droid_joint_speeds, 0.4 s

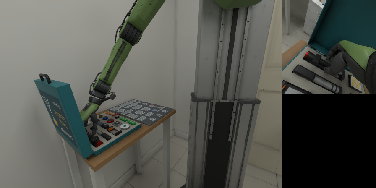R joints -39 46 54 16 65, 132 -579 843, 4 1 -100, 90 -43 3, 27, tips 15 26 124, 24 68 125, 6 68 125, -10 40 66. Torso joints 930. Base. Camera 549 -203 1159, -92 -27 -27, -27 96 -6

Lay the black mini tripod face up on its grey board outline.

[0.05, -0.04, -0.06, 0.02, -0.06, 0.72, 0.000, 0.000, 0.000, 0.000, 0.000, 0.000, 0.000, 0.000, 0.000, 0.000, 0.000, 0.000, 0.000, 0.000, 0.000, 0.000]
